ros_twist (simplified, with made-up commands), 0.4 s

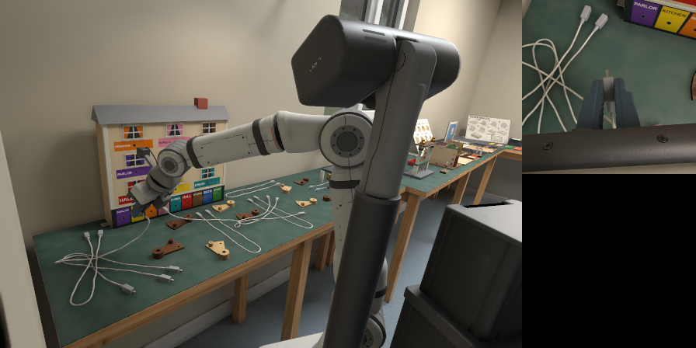R 411 467 881, 43 45 -78, 72 -69 0, 11. Base. Camera -331 391 1246, 89 -32 -32, -31 -95 9

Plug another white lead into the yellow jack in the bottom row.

twist: {linear: {x: 0.128, y: -0.036, z: -0.095}, angular: {x: 0.07, y: -0.07, z: -0.66}}
gripper: {position: 0.000}
cmd_vel: {linear: {x: 0.000, y: 0.000}, angular: {z: 0.000}}
